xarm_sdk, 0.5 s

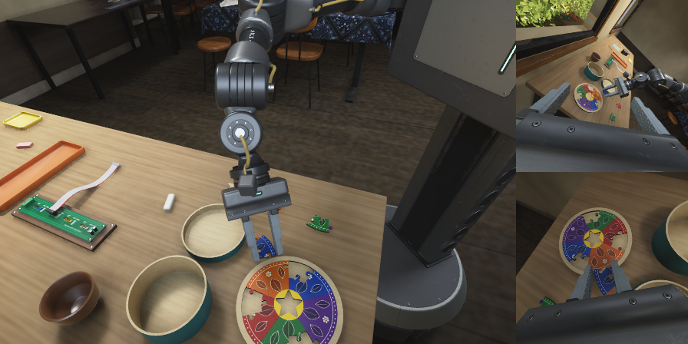R 603 113 830, 7 61 -79, 99 -10 1, 32. L 471 370 1052, 72 -59 -36, -45 -80 40, 110. Camera 693 349 1256, -24 -69 -68, -93 37 -5
right.set_servo_cartesian([603.3, 113.3, 829.6, 179.6, -38.0, 84.5])
right.set_gripper_position(249)
left.set_servo_cartesian([470.9, 369.8, 1051.8, 131.9, -57.2, 13.8])
left.set_gripper_position(850)

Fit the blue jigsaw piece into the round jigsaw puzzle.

right.set_servo_cartesian([581.8, 131.8, 826.9, 179.9, -37.8, 106.6])
right.set_gripper_position(223)
left.set_servo_cartesian([470.8, 369.9, 1051.8, 131.9, -57.2, 13.8])
